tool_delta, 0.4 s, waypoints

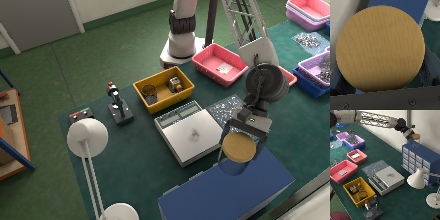R 180 569 300, -39 67 -63, -85 0 52, 83. Camera 994, -3 79 61, 100 4 0

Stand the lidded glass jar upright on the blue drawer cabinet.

R490466545501500500483
